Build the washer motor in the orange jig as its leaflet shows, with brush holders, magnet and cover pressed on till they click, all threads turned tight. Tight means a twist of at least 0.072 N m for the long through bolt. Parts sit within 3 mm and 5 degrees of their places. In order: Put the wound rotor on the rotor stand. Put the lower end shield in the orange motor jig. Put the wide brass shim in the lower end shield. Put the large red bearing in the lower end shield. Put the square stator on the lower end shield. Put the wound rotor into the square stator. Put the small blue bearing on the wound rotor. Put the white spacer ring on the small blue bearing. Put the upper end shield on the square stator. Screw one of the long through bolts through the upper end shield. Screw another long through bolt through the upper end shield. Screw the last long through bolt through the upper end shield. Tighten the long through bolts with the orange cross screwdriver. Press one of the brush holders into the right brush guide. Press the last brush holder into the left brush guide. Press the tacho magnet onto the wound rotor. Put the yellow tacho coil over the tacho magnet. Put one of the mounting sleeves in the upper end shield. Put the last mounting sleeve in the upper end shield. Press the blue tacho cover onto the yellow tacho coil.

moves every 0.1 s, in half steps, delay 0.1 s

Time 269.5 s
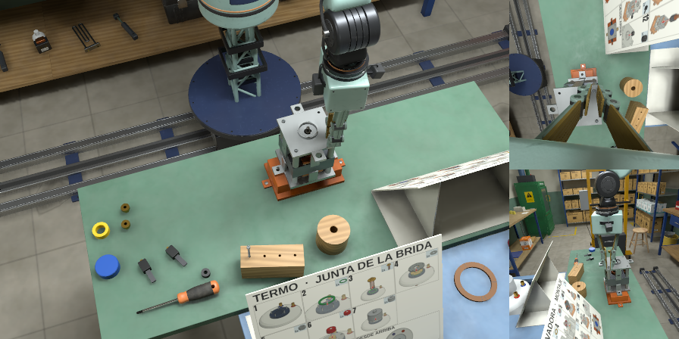C557 R546767448500600500516500401015e520601529

R498502500500414500500
R498502498500414500500
R500502498500412500500
R500502498500412500500
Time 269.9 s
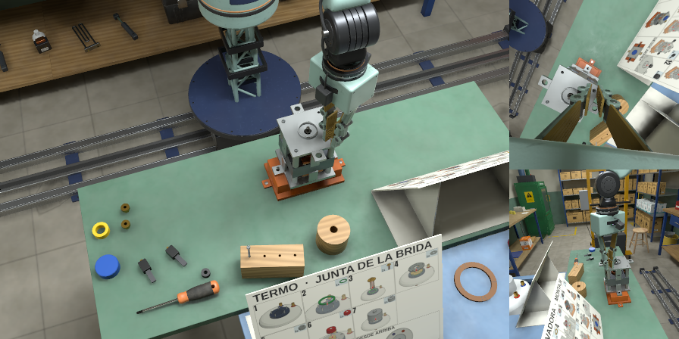C557 R545767447500600500576500435015e520601529

R502502500500414500500
R500502500500414500500
R500502500500414500500
R500502500500414500500
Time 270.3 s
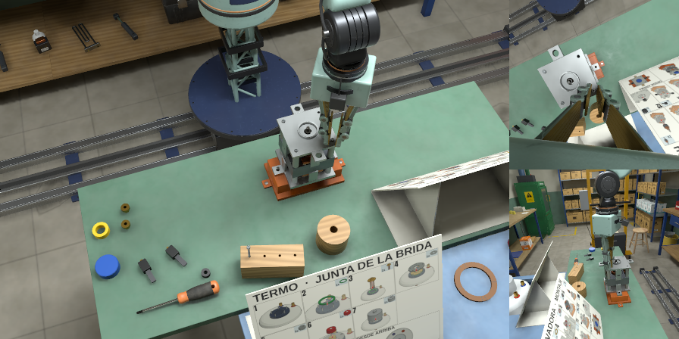C557 R546767447500600500599500484015e520601529

R500502500500414500500
R502502500500414500500
R500502498500414500500
R500502500500414500500
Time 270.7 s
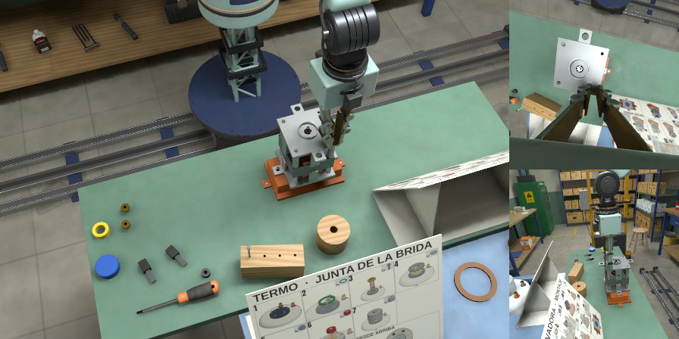C557 R545767447500600500590500544015e520601529

R500502500500412500500
R500502500500412500500
R502502500500414500500
R502502500500414500500
